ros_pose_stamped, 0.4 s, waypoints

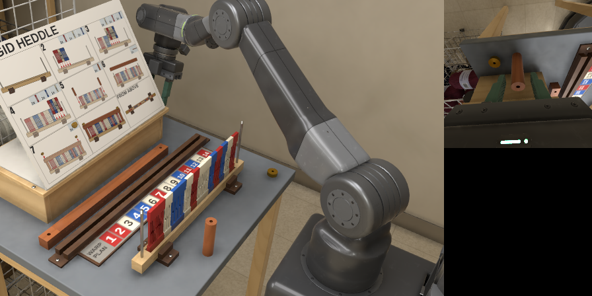R 716 -263 79, 0 31 -95, -100 1 0, 46. Base. Camera -11 744 801, 36 -73 -58, -86 -50 9
pose: {position: {x: 0.7163, y: -0.2634, z: 0.0792}, orientation: {x: -0.696, y: 0.701, z: 0.110, w: 0.109}}
gripper: {position: 0.0459}
base: {forward: 0.0000, left: 0.0000, turn_left: 0.000}

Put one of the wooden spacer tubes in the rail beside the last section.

pose: {position: {x: 0.7164, y: -0.2638, z: 0.0792}, orientation: {x: -0.696, y: 0.701, z: 0.111, w: 0.109}}
gripper: {position: 0.0059}
base: {forward: -0.0001, left: -0.0002, turn_left: 0.000}
